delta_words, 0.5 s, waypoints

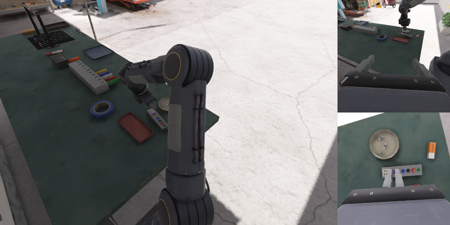R -73 551 601, 33 92 22, 56 0 -83, 8. L -408 392 115, 34 40 85, 91 10 -41, 110. Camera 629, 0 70 71, 100 0 0

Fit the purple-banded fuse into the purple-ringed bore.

R right 10 up 55 near 39 tipaway 0 open 32 L right 0 tipaway 0
